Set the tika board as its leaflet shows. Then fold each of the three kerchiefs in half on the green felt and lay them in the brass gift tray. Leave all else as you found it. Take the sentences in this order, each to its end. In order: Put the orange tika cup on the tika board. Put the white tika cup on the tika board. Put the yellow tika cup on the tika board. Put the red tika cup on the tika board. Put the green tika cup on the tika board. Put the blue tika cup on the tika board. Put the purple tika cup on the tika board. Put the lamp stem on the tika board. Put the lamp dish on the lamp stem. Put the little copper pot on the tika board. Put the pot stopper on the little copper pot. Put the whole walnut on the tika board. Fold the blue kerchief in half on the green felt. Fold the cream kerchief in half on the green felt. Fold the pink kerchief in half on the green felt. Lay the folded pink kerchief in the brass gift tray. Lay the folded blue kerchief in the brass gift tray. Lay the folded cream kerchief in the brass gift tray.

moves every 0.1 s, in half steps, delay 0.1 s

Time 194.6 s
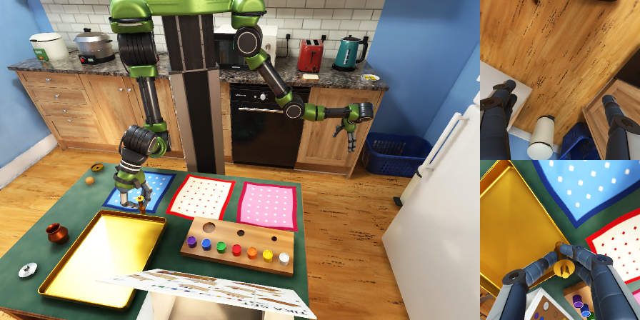C539 R418653386500600500562500579004t500489645i512508646m488511647e412647469 L649689523500600500470500595126t500575645i512426647m488426647e568631518

R639498483499468498500
R636498482499472498500
R637498479499474498500
R638498476499476498500
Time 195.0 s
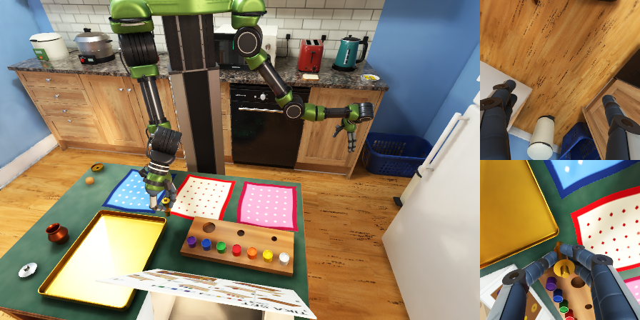C539 R440653383499600500546500589004t500489645i512508646m488511647e419645464 L648689523500600500470500595126t500575645i512426647m488426647e568631518

R640498476499476498500
R641498473499476498500
R641498473499478498500
R640496474499478498500
